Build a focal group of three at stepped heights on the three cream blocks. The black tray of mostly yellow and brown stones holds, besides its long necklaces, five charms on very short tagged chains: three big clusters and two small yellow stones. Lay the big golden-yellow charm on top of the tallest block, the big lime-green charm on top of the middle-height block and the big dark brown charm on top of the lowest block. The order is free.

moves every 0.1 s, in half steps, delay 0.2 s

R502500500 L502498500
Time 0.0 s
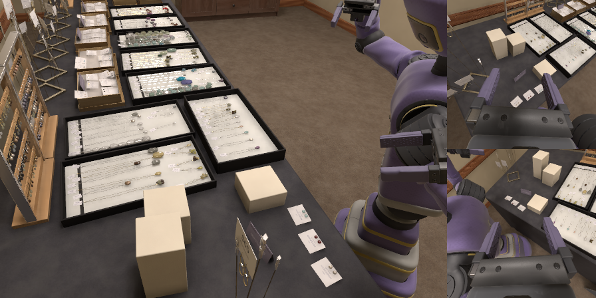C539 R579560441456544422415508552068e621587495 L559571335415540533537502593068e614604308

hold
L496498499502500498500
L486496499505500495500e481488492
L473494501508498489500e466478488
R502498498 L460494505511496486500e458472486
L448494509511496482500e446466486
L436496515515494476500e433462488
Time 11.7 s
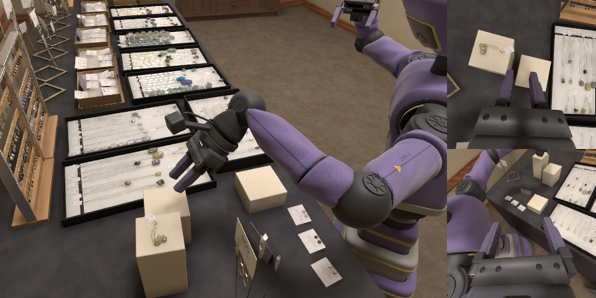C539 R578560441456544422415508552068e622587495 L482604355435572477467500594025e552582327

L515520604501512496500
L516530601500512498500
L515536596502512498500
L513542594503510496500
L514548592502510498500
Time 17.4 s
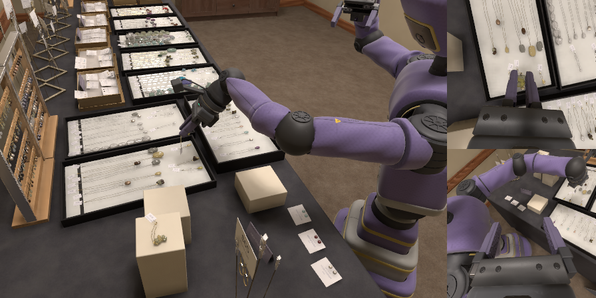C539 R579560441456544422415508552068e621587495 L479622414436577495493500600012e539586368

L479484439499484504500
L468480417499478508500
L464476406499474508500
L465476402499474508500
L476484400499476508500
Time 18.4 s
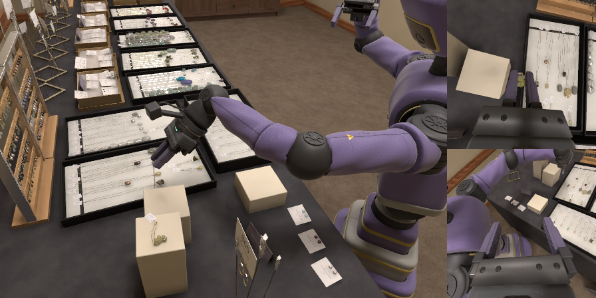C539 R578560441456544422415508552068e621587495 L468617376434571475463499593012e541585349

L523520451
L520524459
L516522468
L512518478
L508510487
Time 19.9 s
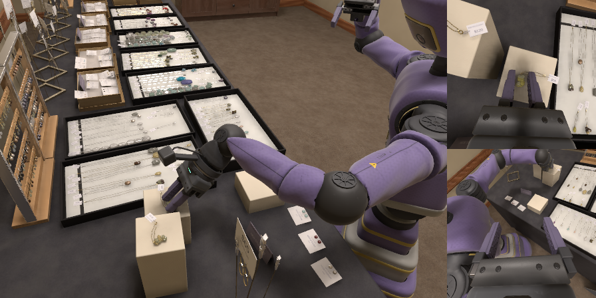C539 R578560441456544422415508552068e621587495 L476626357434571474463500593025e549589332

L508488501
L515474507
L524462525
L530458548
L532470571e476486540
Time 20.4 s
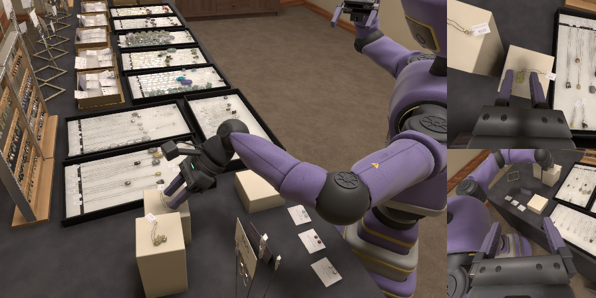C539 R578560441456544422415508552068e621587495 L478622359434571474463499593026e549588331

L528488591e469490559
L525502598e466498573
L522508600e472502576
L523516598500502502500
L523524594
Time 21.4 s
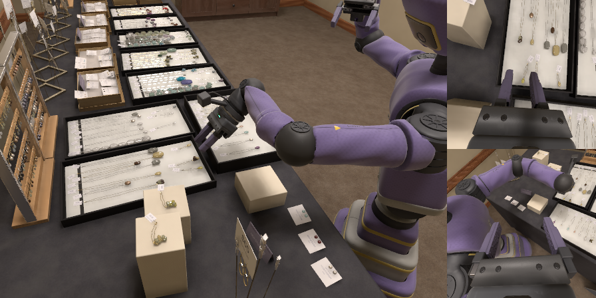C539 R578560441456544422415508552068e622587495 L491628410434570474463500593026e540590369

L513522541
L506510521
L503502505
hold
hold
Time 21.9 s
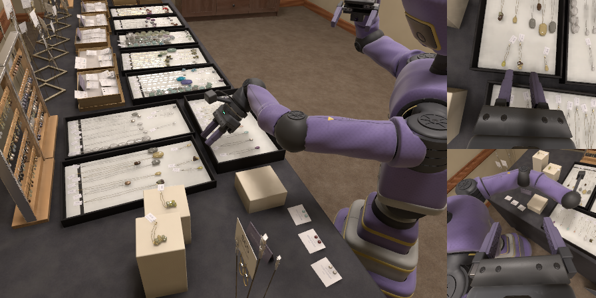C539 R579560441456544422415508552068e622587495 L493633421434570474464500593026e542593380

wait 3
L501498496
hold
hold
L495508493
L486520489
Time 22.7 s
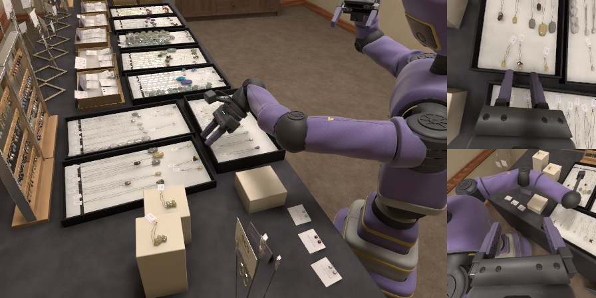C539 R579560441456544422415508552068e622587495 L493633421434570474464500593026e542593379

L478530488
L472536485500502498500
L476538485
L484534489
L491528492
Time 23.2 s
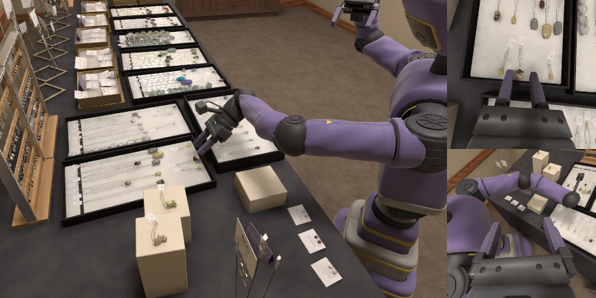C539 R579560441456544422415508552068e622587495 L487641419434571475465501594026e542596380

L497522493
L501512494
hold
hold
L503496496500500500474
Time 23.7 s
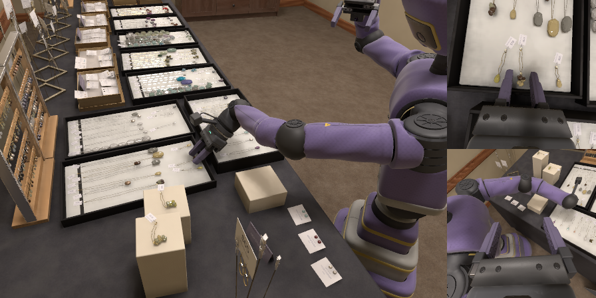C539 R579560441456544422415508552068e622587495 L485647418434571475465500594026e544600382

hold
hold
hold
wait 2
L503496496
L501482496
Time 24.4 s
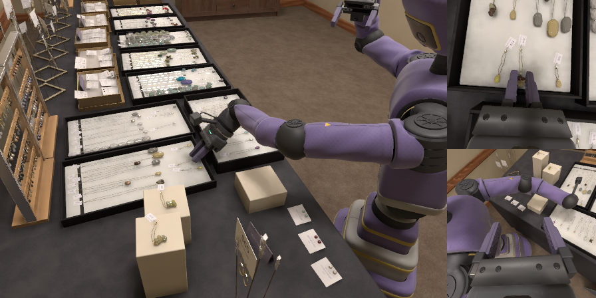C539 R579560441456544422415508552068e622587495 L485647418434571475465501594012e544600382

L499464494
L503442486
L510424479
L522420471
L530424467
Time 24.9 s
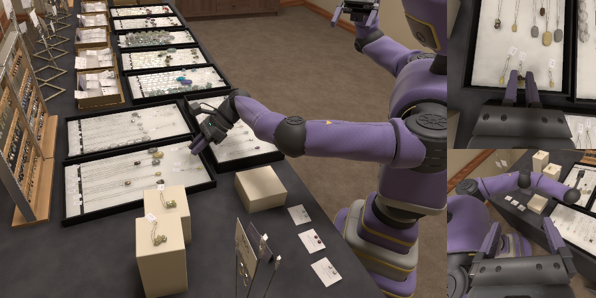C539 R579560441456544422415508552068e622587495 L485638416434571475465500594012e542596379

L527440472
L520460481
L512480490
hold
hold
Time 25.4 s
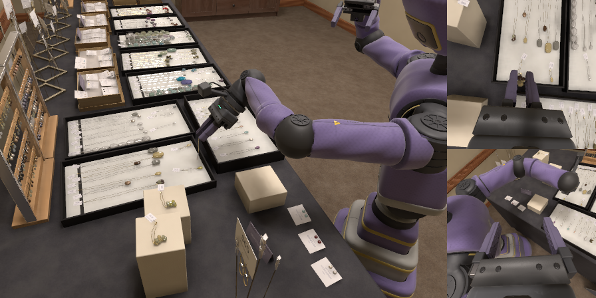C539 R579560441456544422415508552068e622587495 L491622410434571475465500594012e540588368

hold
hold
hold
hold
hold
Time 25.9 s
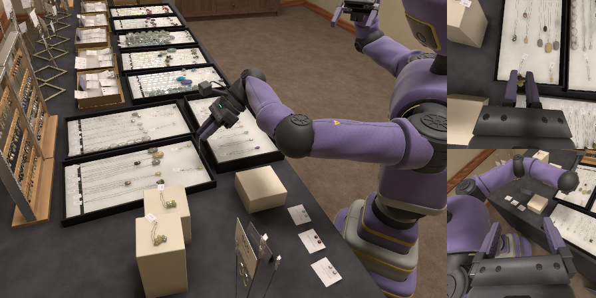C539 R579560441456544422415508552068e622587495 L491622410434571475465501594012e540588368

L518504493
L537510486
L560518481e499502473
L580522476e500492469
L587524471e500482476
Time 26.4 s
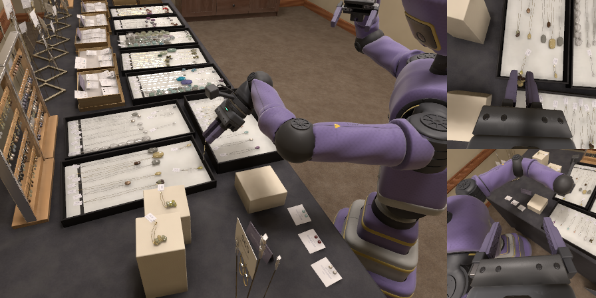C539 R579560441456544422415508552068e622587495 L496623409434571475465500594012e539588366

L585526471e501476484
L574524463500498500500e501478482
L560520452e503478474
L542520447e504484466
L530520445e505496460
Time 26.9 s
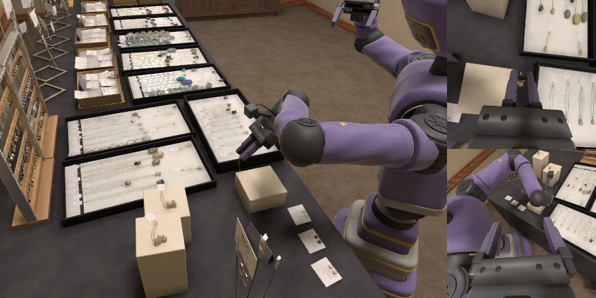C539 R579560441456544422415508552068e621587495 L519631399433570476465499594012e540583357

L524522447500500498500e507504461
L520522455e507510463
L517522464
L511520474
L507510485
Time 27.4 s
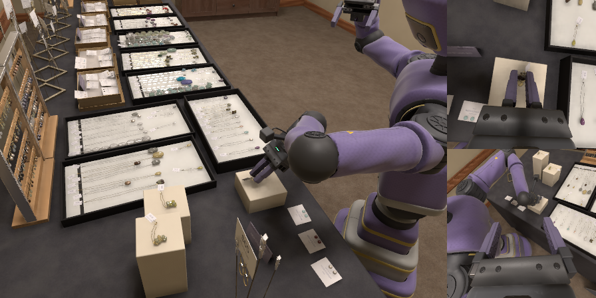C539 R579560441456544422415508552068e621587495 L525636387433571476466499594012e542583348

hold
L502500498
hold
L502500500500500500517
hold
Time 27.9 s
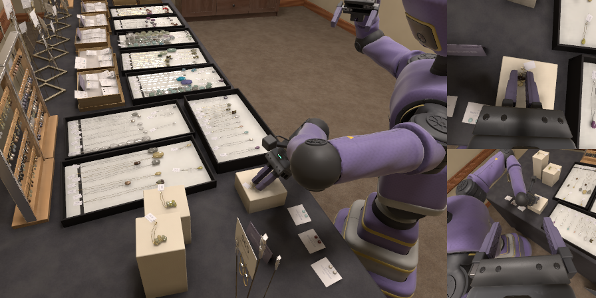C539 R579560441456544422415508552068e621587495 L526638384434571476465500594012e542585346

hold
hold
L500496498
L498484498
L498472500500500500506
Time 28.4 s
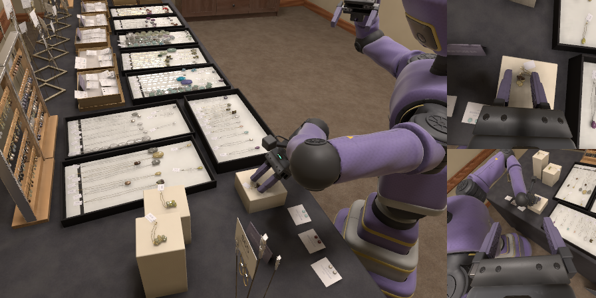C539 R579560441456544422415508552068e621587495 L526638384434571476465500594029e542585346

L491456506
L481442515500500500521
L473436528
L466438541500500502514
L463444544
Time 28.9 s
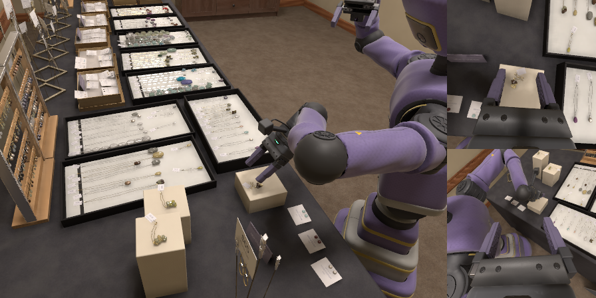C539 R579560441456544422415508552068e621587495 L522627387434571476465500594050e543580345

L466450541500500500505
L476462530
L484474519
Le500490510
L500496500
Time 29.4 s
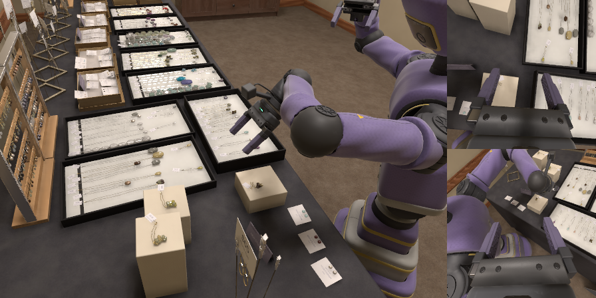C539 R579560441456544422415508552068e621587495 L513614397434571475465500594068e542573353

hold
hold
hold
hold
hold
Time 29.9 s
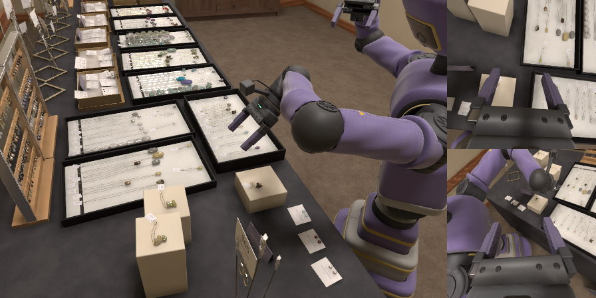C539 R579560441456544422415508552068e622587495 L513613398434571475465500594068e542572354

hold
hold
hold
hold
hold
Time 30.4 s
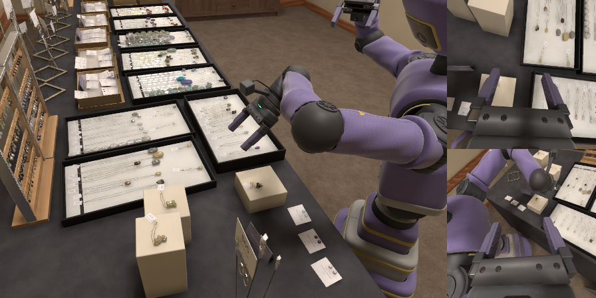C539 R579560441456544422415508552068e622587495 L513613398434571475465500594068e542572354

done
